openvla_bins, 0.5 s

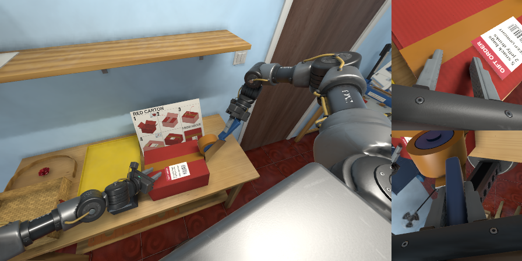R 156 1 710, -44 86 25, 77 22 60, 22. L -197 202 713, 38 -12 92, 88 35 -32, 40. Base. Head -28 48. Camera 824, 0 -67 -74

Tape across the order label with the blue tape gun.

166 146 128 188 140 143 0 121 112 103 128 128 128 118 128 128 128 128 128
